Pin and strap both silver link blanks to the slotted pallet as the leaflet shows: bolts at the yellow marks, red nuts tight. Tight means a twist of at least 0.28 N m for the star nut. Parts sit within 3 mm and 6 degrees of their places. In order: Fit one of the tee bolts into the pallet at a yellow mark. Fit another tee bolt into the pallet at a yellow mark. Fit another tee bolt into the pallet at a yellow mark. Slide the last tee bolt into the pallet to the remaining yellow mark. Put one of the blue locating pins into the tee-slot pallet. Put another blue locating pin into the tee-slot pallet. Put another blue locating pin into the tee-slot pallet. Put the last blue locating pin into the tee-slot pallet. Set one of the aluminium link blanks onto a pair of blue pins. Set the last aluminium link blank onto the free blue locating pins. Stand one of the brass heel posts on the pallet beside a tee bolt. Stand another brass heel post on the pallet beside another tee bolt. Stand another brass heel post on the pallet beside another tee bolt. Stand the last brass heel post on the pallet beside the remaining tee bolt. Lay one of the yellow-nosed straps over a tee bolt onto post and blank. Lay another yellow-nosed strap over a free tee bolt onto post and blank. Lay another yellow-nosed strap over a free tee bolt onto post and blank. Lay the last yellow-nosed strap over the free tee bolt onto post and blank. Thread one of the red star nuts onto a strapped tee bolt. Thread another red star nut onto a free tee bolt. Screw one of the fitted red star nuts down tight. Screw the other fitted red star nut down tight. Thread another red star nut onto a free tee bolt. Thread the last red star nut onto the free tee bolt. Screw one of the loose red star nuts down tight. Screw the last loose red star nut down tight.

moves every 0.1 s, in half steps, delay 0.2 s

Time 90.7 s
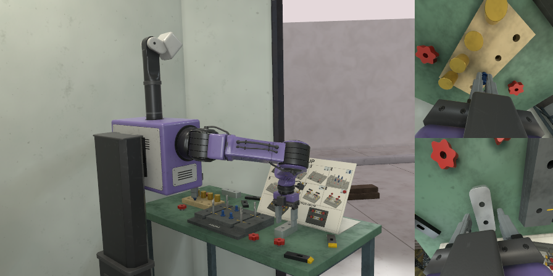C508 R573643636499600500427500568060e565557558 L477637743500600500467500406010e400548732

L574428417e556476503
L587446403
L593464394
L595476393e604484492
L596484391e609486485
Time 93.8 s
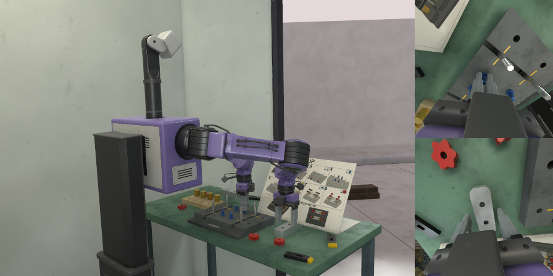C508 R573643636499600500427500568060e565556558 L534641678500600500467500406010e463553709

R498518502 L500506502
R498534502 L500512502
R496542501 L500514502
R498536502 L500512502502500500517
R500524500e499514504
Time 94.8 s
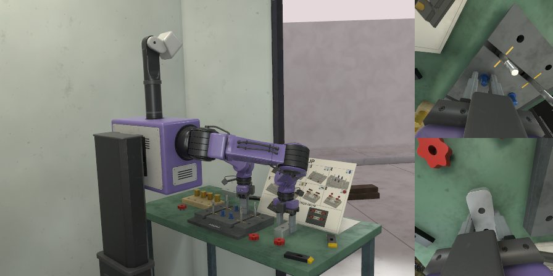C508 R573650636499600500426500567044e565560560 L534643678500600500467500406027e463555708

R500502500500500500490
L500496498
L500478498
R500498500 L500454502500502500500
R496478501500506500500 L494428517500504500500
R491450504500516500500 L487414536498506500532e470452537
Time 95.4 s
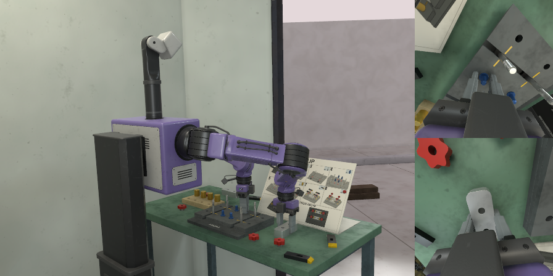C508 R573650636499600500426500568044e565560560 L534640678500600501467501406027e463553709

R473416515500534498500e502480492 L473420572500512500500e449460551
R450396525500554498500e505462497 L461438602500518500500e437474561
R421394535500568500500e506460509 L452464627500522502500e427488561
R406404542500576500500e509456528 L450484637500524502500e425498556
R392420550500580502500e509464545 L449498641500526502500e426508552
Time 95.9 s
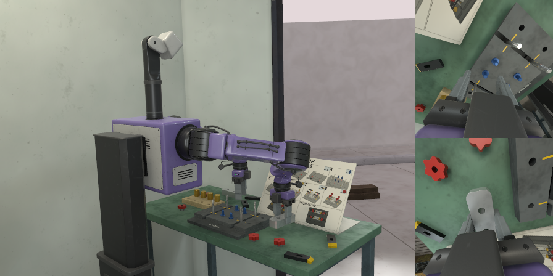C508 R567636639500600500445500584044e565554559 L529626692500600501458501409059e453545718

R385432552498582500500e508466561 L449504641500526500500e425514546
R379442553500582500500 L449508641500526500500e427514538
R375448554500582500500 L447508640500524500500e432514531
R374454556500580500500 L447510640500524500500e442516525
R374458556500582502500 L447508640502524500500e449518520
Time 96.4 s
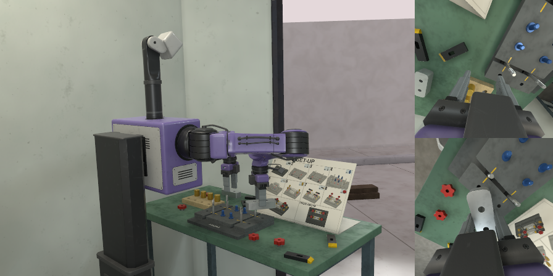C508 R544622649500600500499500600044e567548570 L519627721500600500443500418059e438548727

R374464556500582500500 L449510639502526500500
R377474555500582500500 L450510637502526500500
R386494548500578500500 L454516627500524500500
R404516540500570502500e469486592 L457524612500520500500
R435530528500552502500 L469532582500516500500
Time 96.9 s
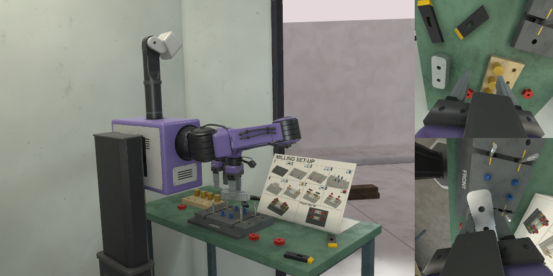C508 R519616660501600500553500585044e563539592 L509629749500600500429500430059e430551730

R464534515502534502500 L481534551
R487526505 L493526523502506500500
L498514508
R498502498500502500500
R498498500
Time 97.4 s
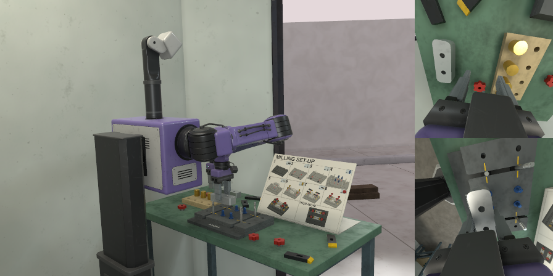C508 R510622664499600500572500569044e560540601 L505634760500600500424500435059e430554730

hold
hold
B504500500
B516500500
B533500499
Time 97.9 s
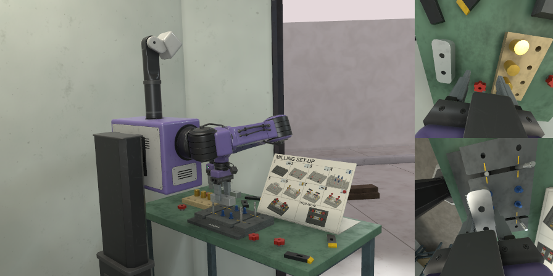C508 R510622664500600500573500569044e560540602 L504634760500600500424500435059e430554730

B547500499
B553500499
B551500499
B541500499
B524500499
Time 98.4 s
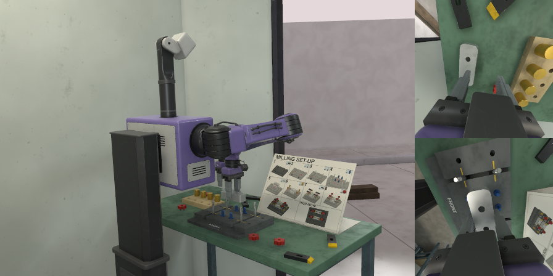C508 R527623679499600499573501569044e575540616 L521635775499600500424499435059e446554744

hold
hold
hold
hold
hold
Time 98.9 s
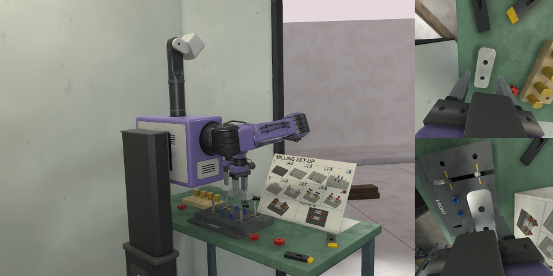C508 R530622681500600500573500569044e579540620 L524634778500600500424500436059e450554748

hold
hold
hold
hold
hold
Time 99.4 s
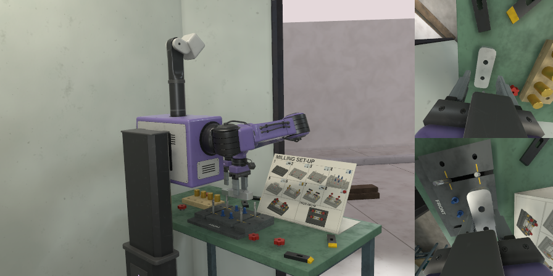C508 R530622682500600500573500569044e579540620 L525634778500600500424500435059e450554748

hold
R484502487 L500518502
R464504466 L498534502
R438510443e500498502 L496544501
R424514430e496504507 L498540502
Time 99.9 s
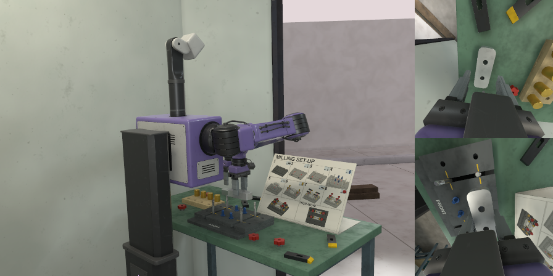C508 R528623680500600500573501569044e579540620 L525637779500600500424500435059e451555748

R424524432 L498526502
R435532440 L500516500
R457536461
R476534477
R489524492
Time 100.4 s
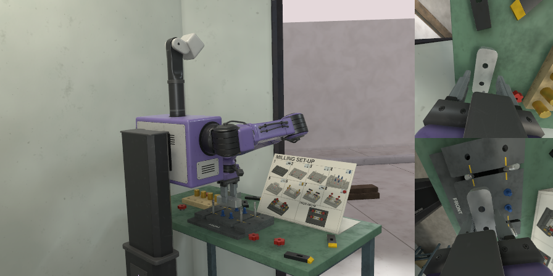C508 R515628668500600500573500569044e578541623 L524642779500600500424500435059e452558747

hold
hold
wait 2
R500502500500502500500
R502508500
R502512498
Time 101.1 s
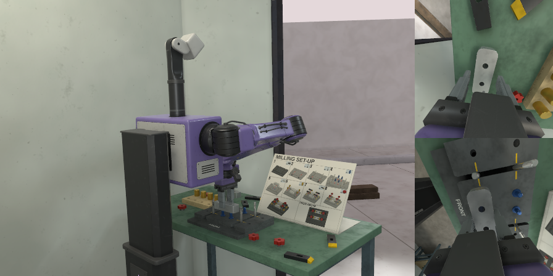C508 R514631667500600500573500569044e578543624 L524642779500600500424500435059e452558747

R502514500
R500514500
R498514500e502520500
R498510498e498514502
hold
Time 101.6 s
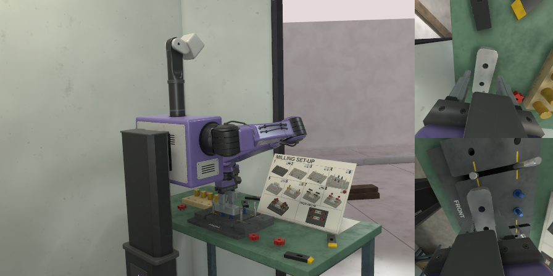C508 R514634667500600500573501568044e577545624 L524642779500600500424500435059e452558747

hold
R500498500
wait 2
R500510500 L500518500500498500500
R500520500 L502534498
R500522498 L502544498
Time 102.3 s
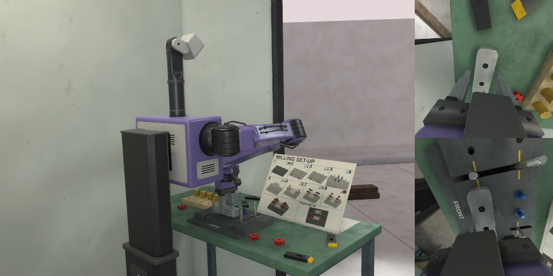C508 R514636667500600500573500568044e578547624 L524642779500600500424500435059e452558747

R500516500500500500516 L502540498
L500526500
L498514500
hold
hold
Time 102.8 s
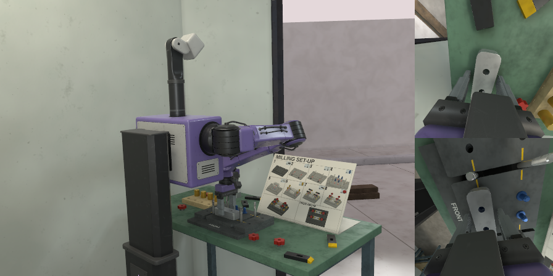C508 R514639667500600500573501568060e577548625 L525650779500600500424500435059e455562746

L502500500500500500460
L502500500500500500460
L500500500500500500460
L500500500500500500490
L500500500500500500490
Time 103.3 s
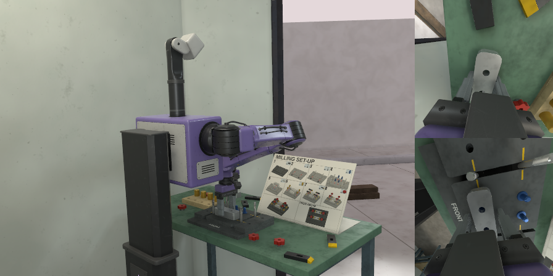C508 R514639667500600500573501568060e577549625 L525650779500600500424500435043e455562746

L500500500500500500490
R500498500
R500480500
R505458497500500500488e504476489 L500496498
R518432489500504500500e515456466 L499474494e486488507
R537422477500508500500e524448440 L495448485e473472515
R566432456500516500500e535450407 L490416461e450452527
R590450439500522500500e538464373 L479400432500498500500e435440528
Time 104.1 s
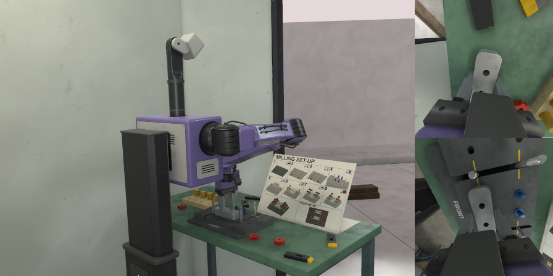C508 R515632666500600500574501567048e579543621 L525649778500600500424500435044e454560746

R608478428500530500500e536482350 L472398405e427438526
R616496423500534500500e526498340 L465406389
R620510422498536500500e512510341 L463418380
R620516422498536498500e500514341 L464428376498498502500
R619518424498536498500e486518346 L467436371
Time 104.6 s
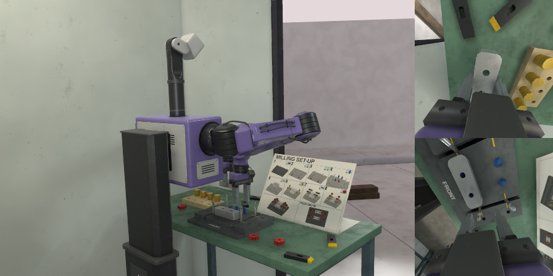C508 R534625655499600501585501553048e586539592 L520631763500600501425501434044e440549751

R617518424498536498500e474522354 L472440366
R620520422498536500500 L481446361
R620520422498536500500 L492452360500498500500
R622520423498536500500 L504460358
R620520422498538498500 L514468358e557472489
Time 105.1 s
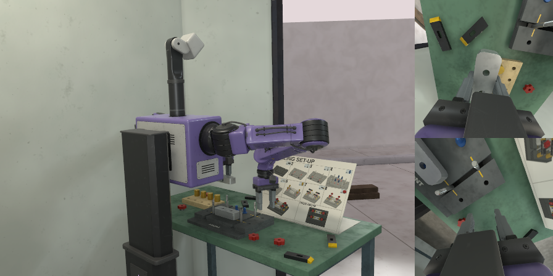C508 R558628640499600500595501531048e581543562 L515619737500600500425500433044e436541751

R620520422498538498500 L527476358498498502500e581478482
R620520422498538498500 L537484358e593480476
R620520422500536500500 L545496360498498500500e605484466
R620522422500536500500 L550510363e613492456
R619526424500536500500 L551530371e612512451
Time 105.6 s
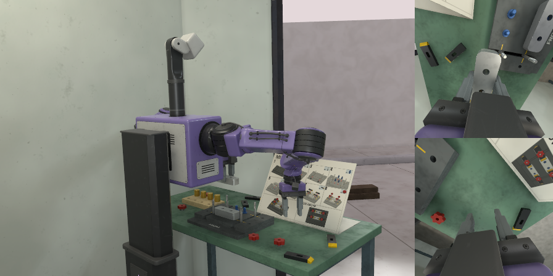C508 R583632625500600500600500505048e572548546 L520614709499600500426500432044e451536748

R615532427498534498500 L548552383500498500500e606530448
R601544435498530498500 L537574409
R580552447498522498500 L527586438
R552554466 L513580466
R528548483 L505562485
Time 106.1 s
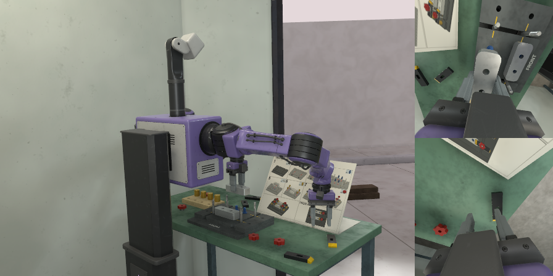C508 R606638611499600500598501482048e570549543 L529623686499600500427500431044e472542738

R509534494500502498500 L501538496
hold
R500506500500502500500 L500506500
hold
hold
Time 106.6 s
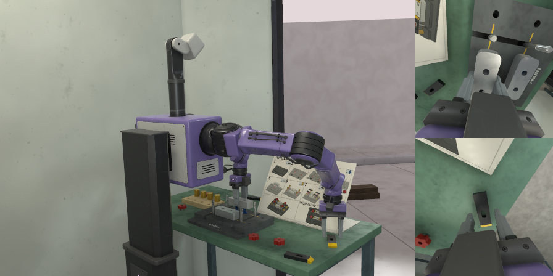C508 R611646608500600500597500478048e572549546 L530633683499600500427500431044e475546736

hold
L498496502
hold
L496500499
L498506500e498514500
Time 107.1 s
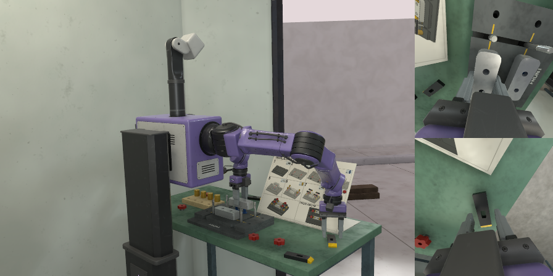C508 R611646608499600500597501477048e572549546 L530634683499600500427500431044e475546736

L498514500e498518502
L500516500e500516500
L500512500
hold
hold
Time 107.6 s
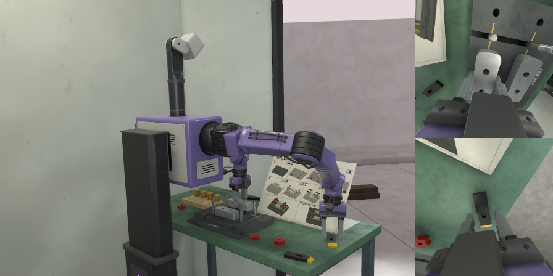C508 R611646608499600500597501477048e572549546 L530636683499600500427500431044e475549736

hold
L498510500
L498520500
L498522500
L500516500500500500516
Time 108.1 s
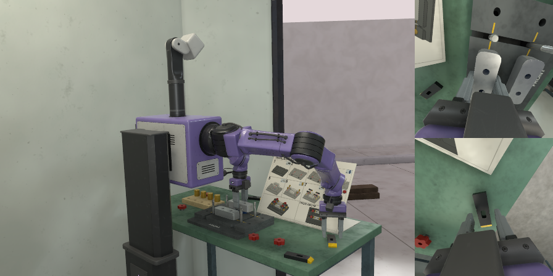C508 R611646608499600500597501477048e572549546 L530638683499600500427500431044e475550736

hold
L500504500
hold
L500498500
L500480500
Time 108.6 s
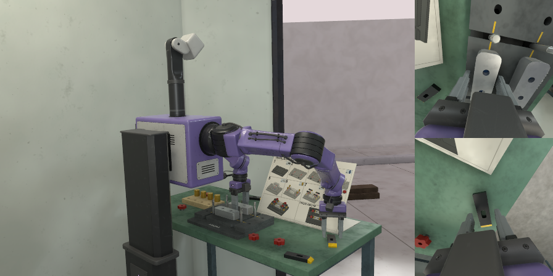C508 R611646608499600500597501477048e572549546 L530640683499600500427500431060e475551736

L498456502
L491432516500496498500e476460520
L478422536500494500486e454454534
L461432570500488500500e425458550
L448450598500486500500e405464554
L435474618500482500500e387476557
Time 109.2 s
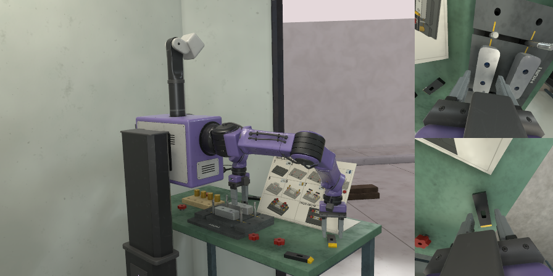C508 R611646607499600500597501477048e573549546 L529630686500600500429500430047e469543740

L430488625500480502500e375490554
L429498627500480502500e372498546
L429502628500480502500e377504534
L429506628500480502500e379504524
L429506628500480500500e381506515
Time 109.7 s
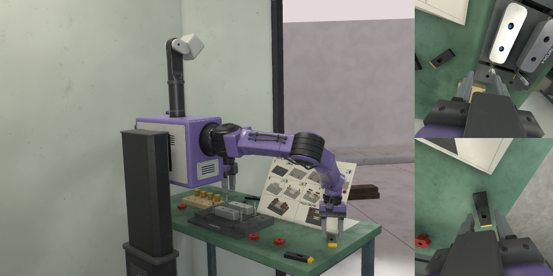C508 R611646608499600500597501477048e572549546 L516625709500600500438500422046e445541750

L429510628502480500500e386510508
L430516623502480500500e400514500
L439530610502482502500e419520498
L449544592500484502500e442522496
L467550561500488502500
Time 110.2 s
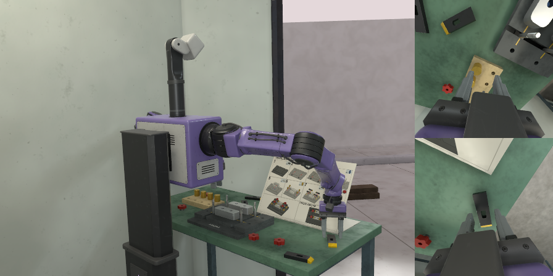C508 R611646608499600500597501477048e572549546 L502626734501600500449500414046e423543751

R500500500 L481546535
L491534513
L497518504
hold
hold
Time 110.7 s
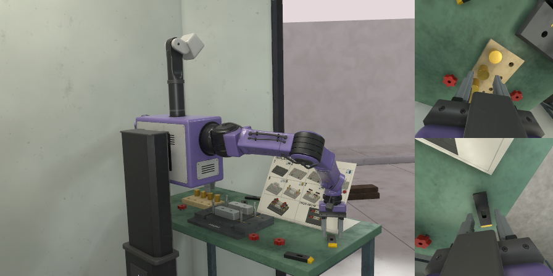C508 R611646608499600500597501477048e572549546 L496635744500600499455499411046e419546751

hold
L500522500
L500542500
L498554500
L500548500
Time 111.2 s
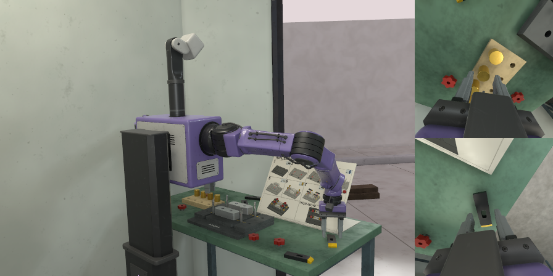C508 R611646607499600500597501477048e572549546 L496638744499600500455499411046e420547751

L500532502
hold
L500506500
hold
hold
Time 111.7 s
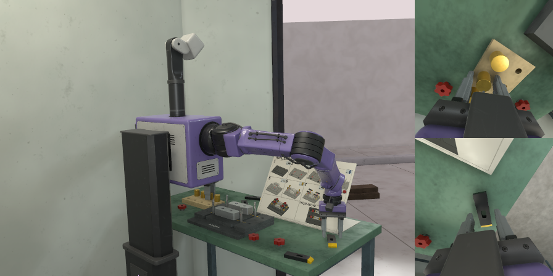C508 R611646608499600500597501477048e572549546 L496645744500600500455499411046e423549752

L500500500500500500460
L500500500500500500460
L500498500500500500466
hold
L500496500
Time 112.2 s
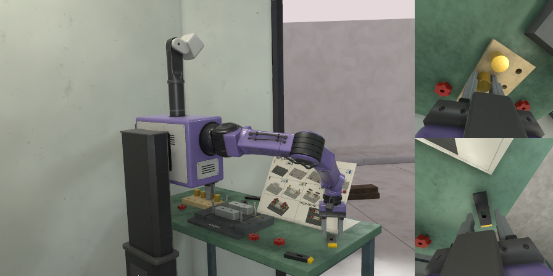C508 R611646608499600500597501477048e572549546 L496645744500600500455500411029e423549752

L500480500
L500458498
L502432490e476480499
L507416475
L517418446500502500500
L527432416500504500500
L535456389
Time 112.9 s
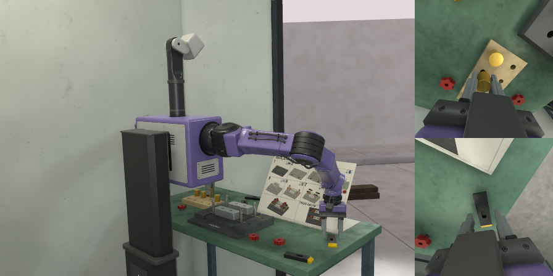C508 R611646608499600500597501477048e572549546 L496634743500600500455500411029e420545751

L540476375500504500500e573484503
L540496371500504500500e588494499
L538510375500504500500e593504496
L532528390500504500500
L526538411
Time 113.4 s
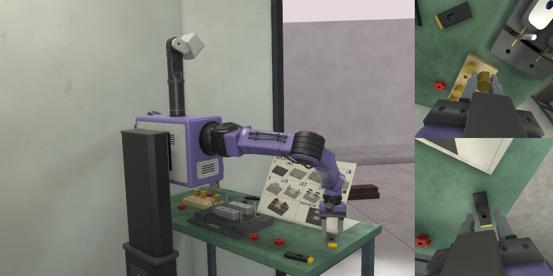C508 R611646607499600500597501477048e572549546 L504628720500600500453500412029e434542752

L518544442
L508542469498502498500
L502530490
hold
hold
